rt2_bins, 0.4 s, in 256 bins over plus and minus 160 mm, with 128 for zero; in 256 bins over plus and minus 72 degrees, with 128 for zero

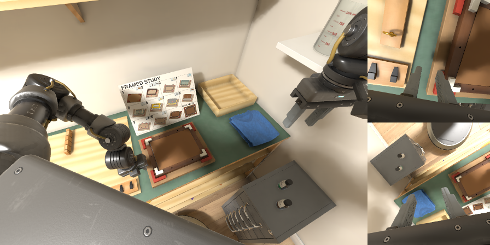R 450 -170 462, 0 0 -100, -42 91 0, 50. L 301 302 77, 20 -3 -98, 67 -73 16, 28. Base. Head 20 52. Camera 120 26 768, 58 21 -79, 34 -94 0

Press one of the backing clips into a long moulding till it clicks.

0 128 128 128 128 128 128 138 79 140 112 129 144 124 189 128 128 128 128 128
